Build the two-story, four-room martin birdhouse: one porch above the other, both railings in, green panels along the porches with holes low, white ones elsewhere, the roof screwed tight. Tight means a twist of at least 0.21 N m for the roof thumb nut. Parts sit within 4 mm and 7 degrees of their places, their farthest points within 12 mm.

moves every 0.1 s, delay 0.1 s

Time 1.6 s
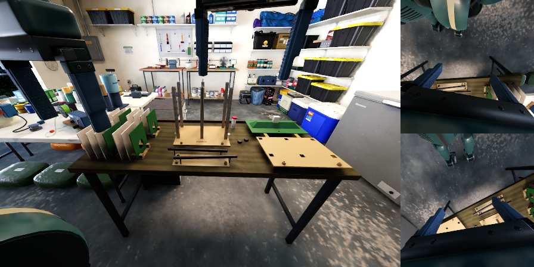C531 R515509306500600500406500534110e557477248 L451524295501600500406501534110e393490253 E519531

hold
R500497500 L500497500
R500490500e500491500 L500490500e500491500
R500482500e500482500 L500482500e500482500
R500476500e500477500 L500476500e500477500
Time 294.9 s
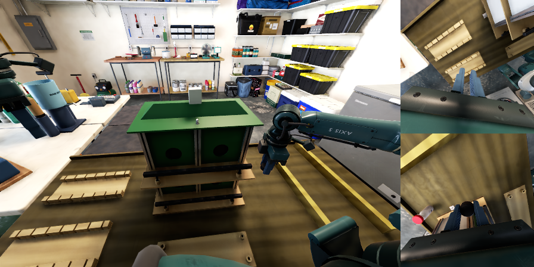C536 R560596331500600500485500401029e620541286 L401550317501600500578499438014e378516248 E482535

R498444500
R497444500
R494446500499498500500
R491446501500496500500
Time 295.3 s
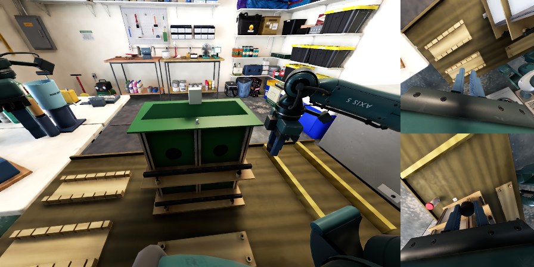C536 R559573331500600500487500401029e618536289 L401550317501600500578499438014e378516248 E482535

R486447501500495500500
R480450501500493500500e480473519
R469458501500489500500e475467520
R458467501500485500500e471461518
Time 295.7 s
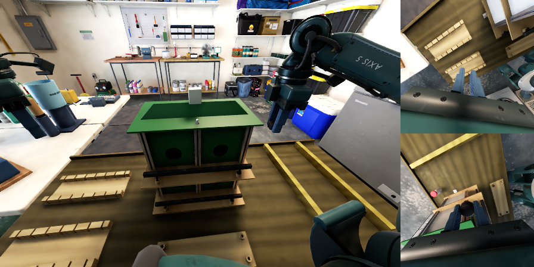C536 R550552331500600500498500400029e610525296 L401550316501600500578499438014e378516248 E482535

R451480501500483500500e467463518
R448490501500482500500e464471520
R447496502500481500500e461480522
R446497502500480500500e459484521
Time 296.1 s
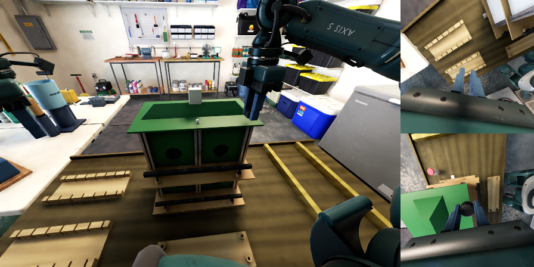C536 R529546332501600500524500403029e595512305 L401550317501600500578499438014e378516248 E482535

R446497501500481501500
R447496501500481501500
R450496501500482501500
R456498501500484500500
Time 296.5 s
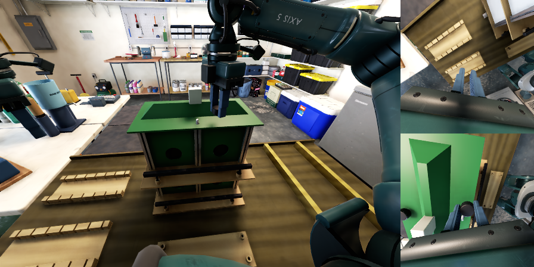C536 R507544333500600499549499413029e576507313 L401550317501600500578499438014e378516248 E482535

R470503501501490500500
R485507501501491501500
R496506500500475501500
R500502500499456500500
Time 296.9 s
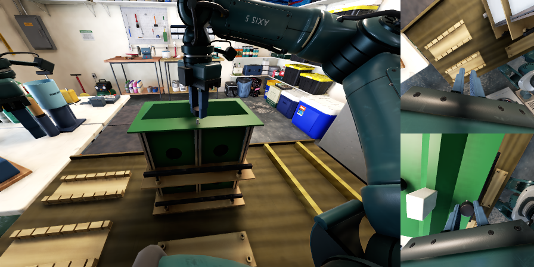C536 R498546333500600500568500427029e569508315 L401550317501600500578499438014e378516248 E482535

R500500500500445500500
R500500500500443500500e499508504
R500500500500443500500e500500500
R500500500500443500500
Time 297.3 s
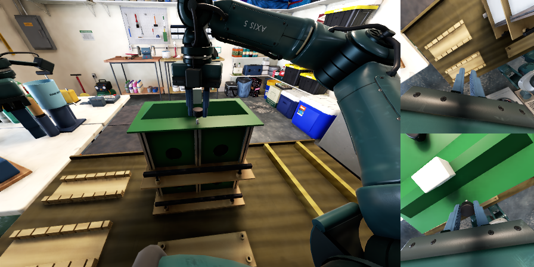C536 R498546333500600500600500498029e568511317 L401549316501600500578499438014e378516248 E482535

R500500500500443500500e500498499
R501501500500443500500e501498499
R500499500500443500500
R500500500500442500500e500499500
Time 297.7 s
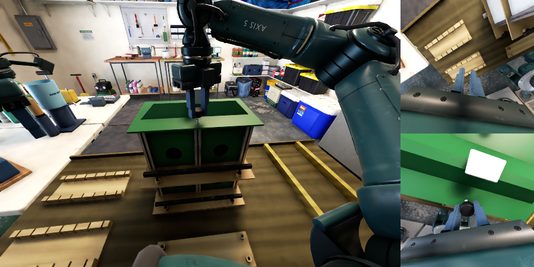C536 R499546333500600500569500572029e568511317 L401550317501600500578499438014e378516248 E482535

R500501500499442500500
R500499500499443500500e500497498
R500500500500443500500e499498499
R500499500500443500500
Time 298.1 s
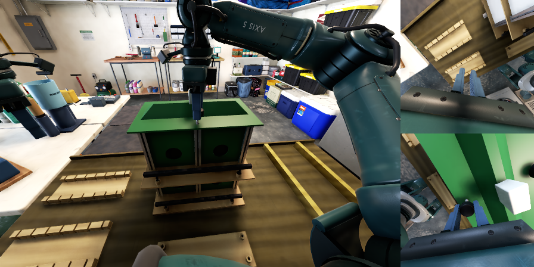C536 R498546333501600500494500600029e568510317 L401550316501600500579499438014e378516248 E482535

R500500500500443500500e500499500
R500501501500443500500
R500499500500442500500e501497498
R501501500499442500500e501499499
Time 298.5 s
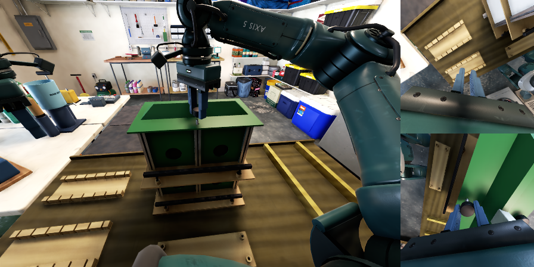C536 R498546334501600500422500563029e568511317 L401550317501600500578499438014e378516248 E482535

R500499500500443500500
R500500500500443500500e500499500
R500500500500443500500
R500500500500442500500e500501500
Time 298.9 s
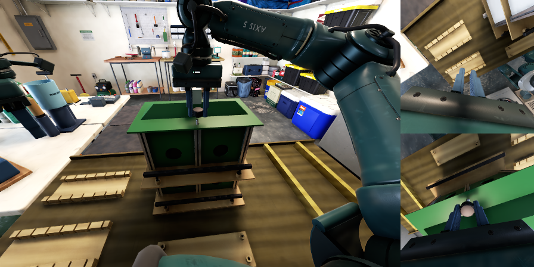C536 R498546333500600500401500485029e568511317 L401550317501600500578499438014e378516248 E482535

R500501500499442500500e500499499
R500500500500446500500
R500499500500466500500
R500500500500487499500
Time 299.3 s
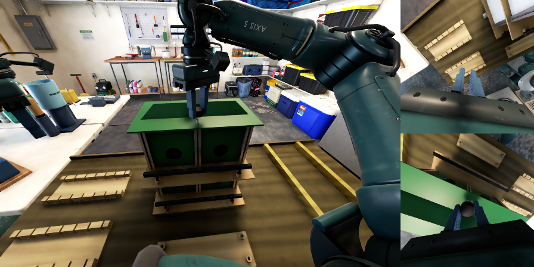C536 R499546333500600500434500425029e568512318 L401550317501600500578499438014e378516248 E482535

hold
R500500500500500500500
R500500500
R500502499
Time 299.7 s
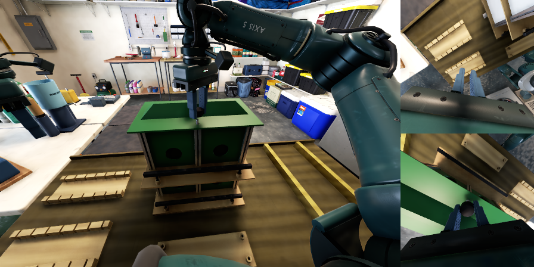C536 R499546334500600500436500424029e568512318 L401550317501600500578499438014e378516248 E482535

R500504499
R500505499
R500505499
R500505500
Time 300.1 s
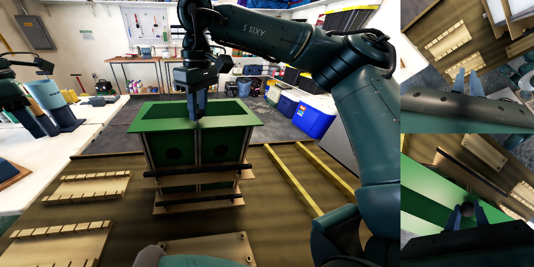C536 R498548333500600500436500424029e569512318 L401550317501600500578499438014e378516248 E482535

R500505500
R500505500
R500505500
R501506500e502499499
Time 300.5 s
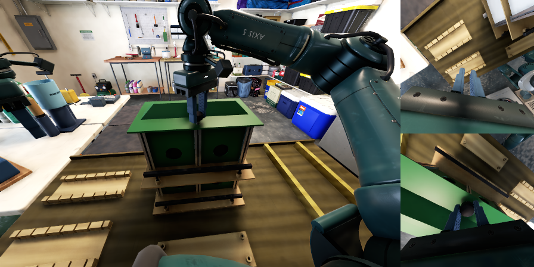C536 R498550333500600500435500424029e569513318 L401550317501600500578499438014e378516248 E482535

R501504500
R501502500
R501501500500500500500
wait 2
R501501500500522500500
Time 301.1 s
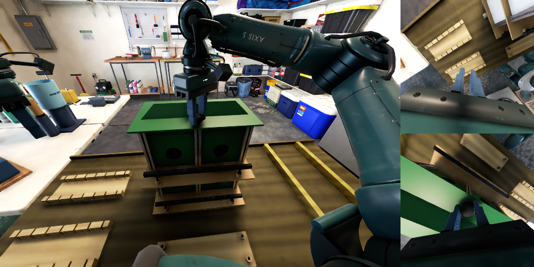C536 R498550333500600500436500424029e569513318 L401550317501600500578499438014e378516248 E482535

R501502500500545500500
R501502500500556500500e501490495
R502501500500557500500
R502501500500557499500
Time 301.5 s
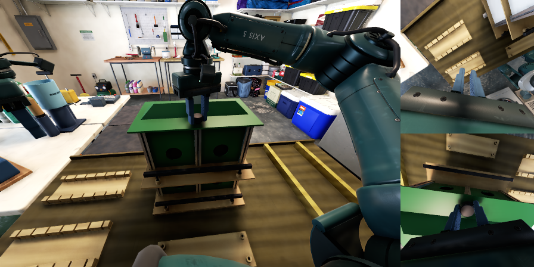C536 R498550333500600500403500474029e570510316 L401550317501600500578499438014e378516248 E482535

R502501500500557499500e501489494
R502501500500557500500
R502501500500557499500
R503501500500557499500e500488493
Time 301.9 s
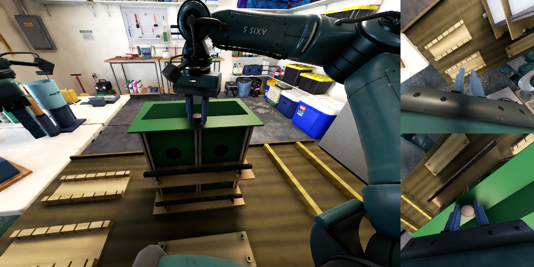C536 R498551333500600500415500552029e570505314 L401550317501600500578499438014e378516248 E482535

R503501500500557500500
R503501500500557499500
R503501500500557499500e499487491
R503501500500558500500
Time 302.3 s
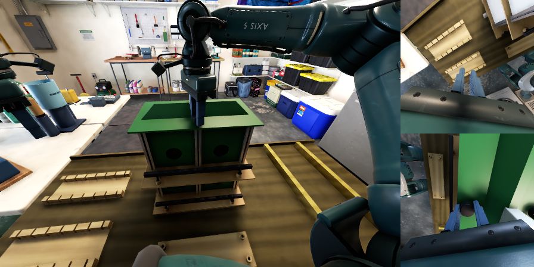C536 R498551333500600500479500598029e569501311 L401550317501600500578499438014e378516248 E482535

R503501500500558499500
R503501499500557499500e498486490
R503501499500557499500
R503501499499557499500
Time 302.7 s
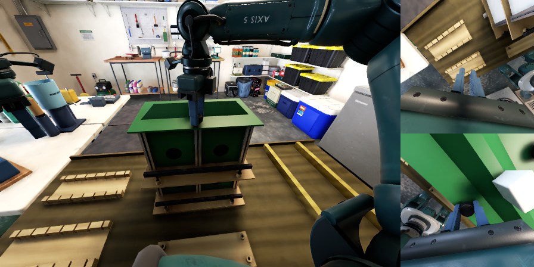C536 R498551333499600500557500582029e568495307 L401550316501600500578499438014e378516248 E482535

R503501499499557499500e496485488
R503501499500557499500
R503501499500557499500
R503501499499557500500e498494493
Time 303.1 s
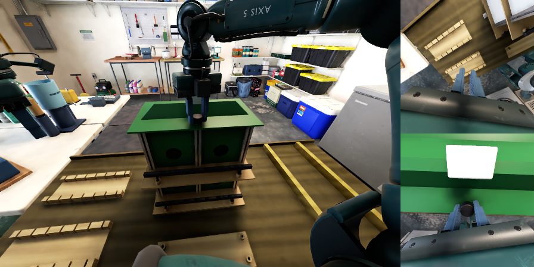C536 R498551333499600500599501515029e566489302 L401550317501600500578499438014e378516248 E482535

R502501499500557500500e500498497
R502501499500557500500e500500500
R502501499500557500500e500500500
R502501499500557500500e501500500
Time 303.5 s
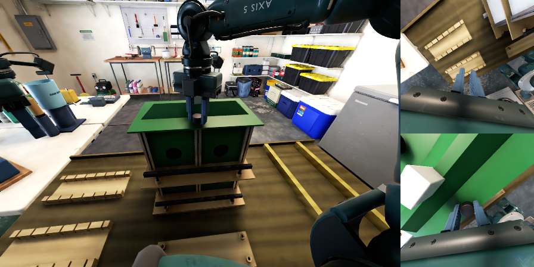C536 R498551333500600500579500439029e566489302 L401550316501600500578499438014e378516248 E482535

R502501499500557500500e500498498
R502501499500557500500
R501501499500556500500
R501501500500550500500
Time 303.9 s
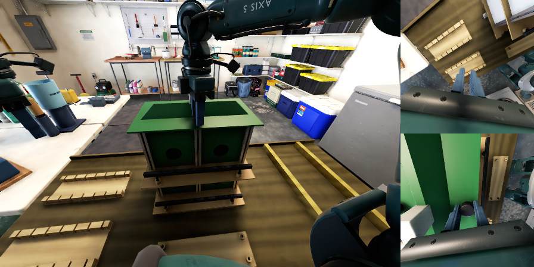C536 R498551333500600500510500401029e564486299 L401550317501600500578499438014e378516248 E482535

R501501499500542500500e485481480
R501501499500536499500e470471464
R502501500500523499500e473476468
R502501500500510499500
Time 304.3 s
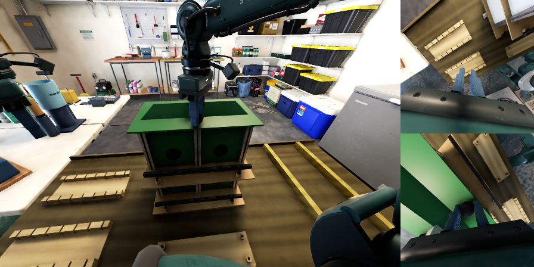C536 R498551333500600500454500411029e556477289 L401550317501600500578499438014e378516248 E482535

hold
hold
R501501500500476499510e514511515
R501501500500453500506e526522530
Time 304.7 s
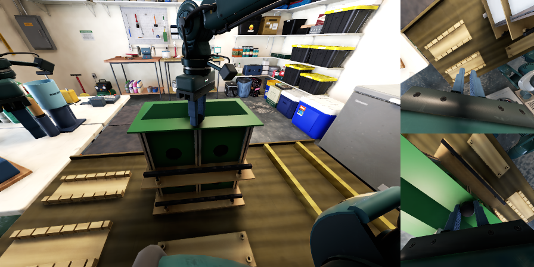C536 R498551333500600500453500412029e557478290 L401550317501600500578499438014e378516248 E482535

R501501500500443500500e528528534
R501500501500442500500
R499499500500442500500
R499499500500443500500
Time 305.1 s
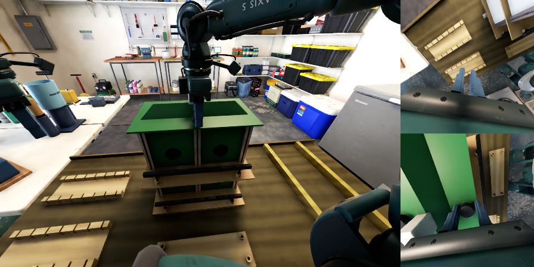C536 R498551333500600500533500405035e565488301 L401550316501600500578499438014e378516248 E482535

R500500500500443500500
R501500500500442500500
R500500500500442500500
R499500500500442500500
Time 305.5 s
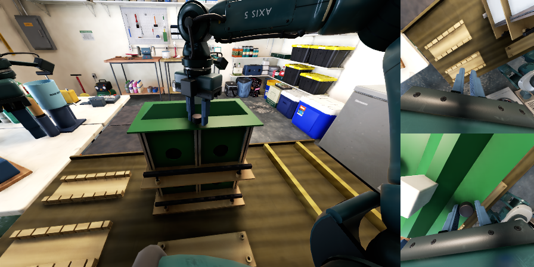C536 R498551333500600500592500460035e568495307 L401550316501600500578499438014e378516248 E482535

R500500499499442500500
R500500499499442500500e502512508
R500501500500442500500e501507504
R500500500500443500500
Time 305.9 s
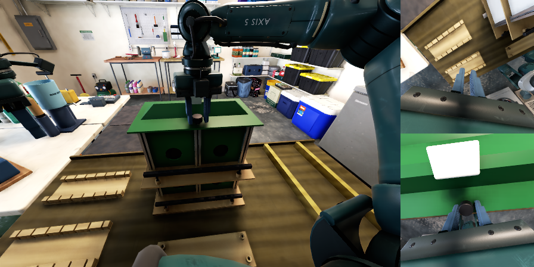C536 R498551333500600499591500542035e569500310 L401550316501600500579499438014e378516248 E482535

R500500500500442500500
R500500500500442500500e501511507
R500501500500442500500
R500500500500442500500
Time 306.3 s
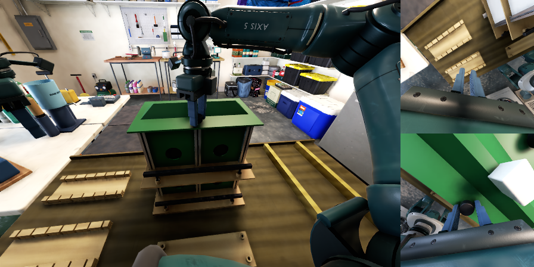C536 R498551333500600500530500595035e570504313 L401549316501600500578499438014e378516248 E482535

R500500500499442500500e501510506
R500500500500443500500
R500500500500443500500
R500500500500442500500
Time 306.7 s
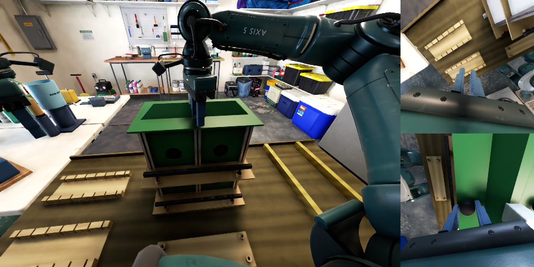C536 R498551333500600500450500587035e570509316 L401550317501600500578499438014e378516248 E482535

R500500500499442500500e499510505
R500500500500442500500
R500500500500442500500
R500500500500442500500e499509504
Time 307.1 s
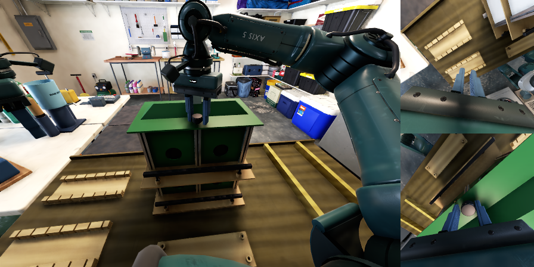C536 R498551333500600500402500521035e569514318 L401550316501600500578499438014e378516248 E482535

R500500500500442500500
R500500500500450500465e500499500
R500500500500488500500e501490496
R501500500500531499500
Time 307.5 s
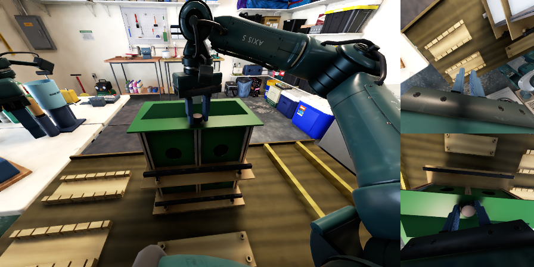C536 R498551333500600500413500450030e569514318 L401550317501600500578499438014e378516248 E482535

R501500501500554500500
R501500501500558500500e501488494
R502500501500559499500
R502500501500559499500
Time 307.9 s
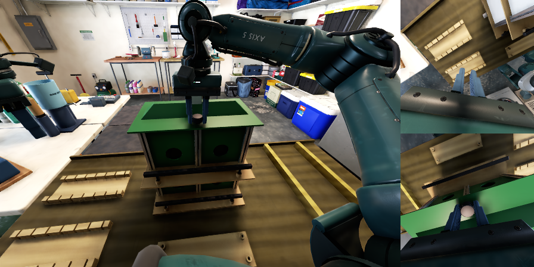C536 R498551333500600500402500520029e570509316 L401550317501600500578499438014e378516248 E482535

R503500501500559499500e501488493
R503500501500559499500
R503500501500560499500
R503500500500560499500e500487492
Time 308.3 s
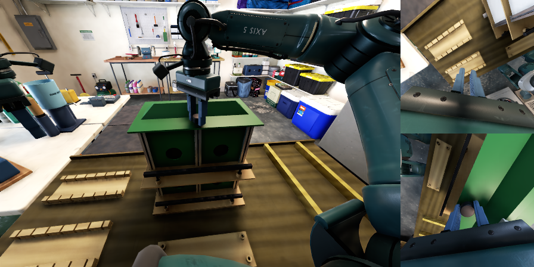C536 R498551333500600500449500586029e570505314 L401550316501600500578499438014e378516248 E482535

R504500500500559499500
R504500500499559499500
R504500499499559499500e499487491
R504500499500559500500e499485490
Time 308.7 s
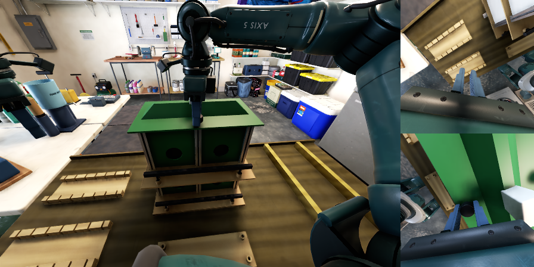C536 R498551333500600500530500596029e569500310 L401550316501600500578499438014e378516248 E482535

R504500499499559500500e498485490
R503500499499559499500
R503500498499559499500
R503500498499559500500
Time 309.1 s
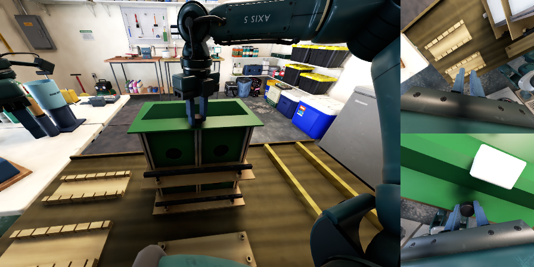C536 R498551333500600500591500542029e568494306 L401550317501600500578499438014e378516248 E482535

R503500498500559500500e495484486
R503500498500559500500
R502500498499559500500e496491492
R502499498499559500500e498496496
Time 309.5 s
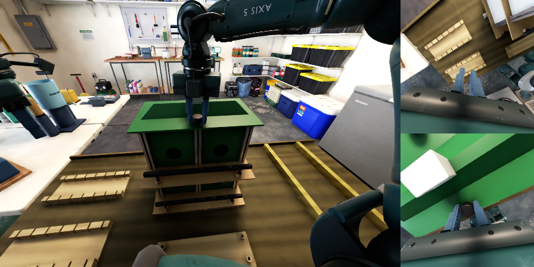C536 R498551333499600500592501461029e566489302 L401550316501600500578499438014e378516248 E482535

R502499498500559500500e499498498
R501499499500559500500
R501499499500559500500
R501499499500558500500
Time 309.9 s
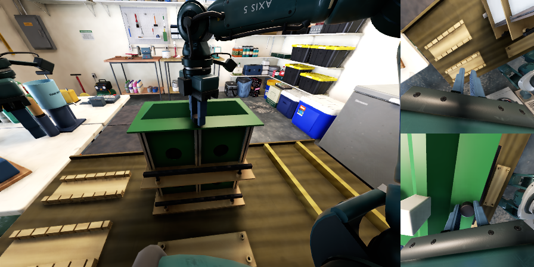C536 R498551333499600500533500406029e564486299 L401550316501600500578499438014e378516248 E482535

R501499499500552500500
R501500499500546500500e484482480
R501500500500537500500e473475469
R501499500500522499500
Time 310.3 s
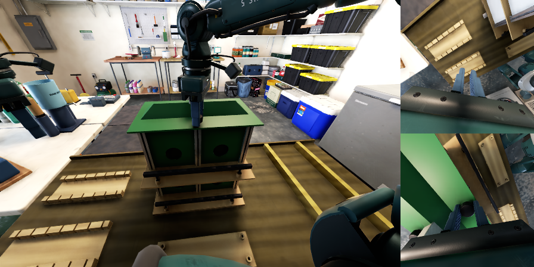C536 R498551333499600500463500407029e558479291 L401550316501600500578499438014e378516248 E482535

hold
hold
hold
R501500500500476500510e513510514
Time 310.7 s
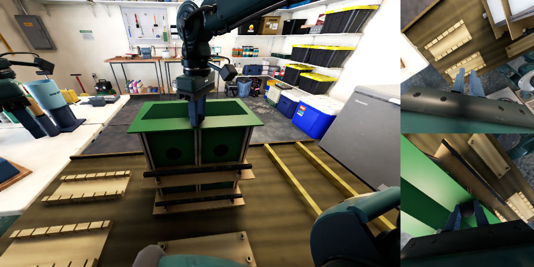C536 R498551333500600500451500413029e555477288 L401550316501600500578499438014e378516248 E482535

R501499500500453500506e525522528
R501500500500443500500
R500500501500442500500e519526528
R499500500500442500500
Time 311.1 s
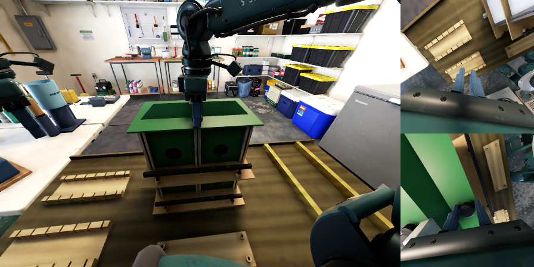C536 R498551333500600500513500401035e564486299 L401549316501600500578499438014e377516248 E482535

R500500501499443500500
R500500500500442500500
R500500500500442500500
R500500499500442500500
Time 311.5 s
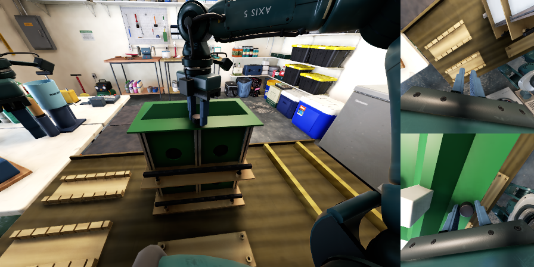C536 R498551333500600500582500443035e568494306 L401550317501600500578499438014e378516248 E482535

R500500500499443500500e503513509
R500500500500442500500
R500500500500442500500e502510507
R500500499500442500500e501507506
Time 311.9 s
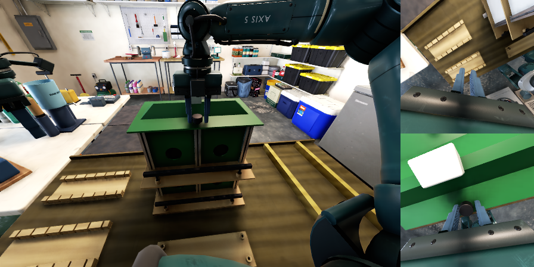C536 R498550333500600500597500523035e569499310 L401549316501600500579499438014e378516248 E482535

R500500500500442500500
R500501500500442500500
R500501500499442500500e501512507
R500500500499442500500
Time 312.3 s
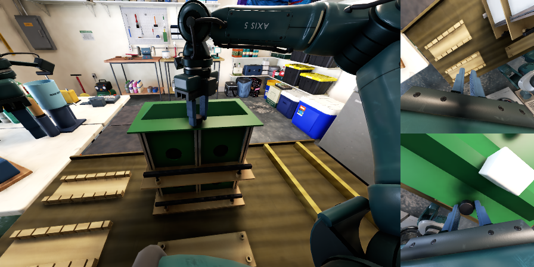C536 R498551333500600500548500588035e570504313 L401550317501600500578499438014e378516248 E482535

R500499500500442500500
R500500500500443500500
R500500500500443500500e500509505
R500500500500442501500
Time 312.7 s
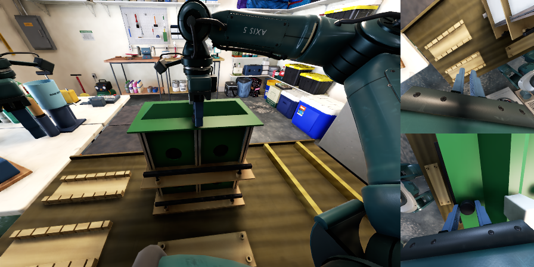C536 R498551333501600500468501595035e570508316 L401550316501600500578499438014e378516248 E482535

R500500500500442500500
R500501500500442500500e498510505
R499500500500442500500
R500500499500442500500
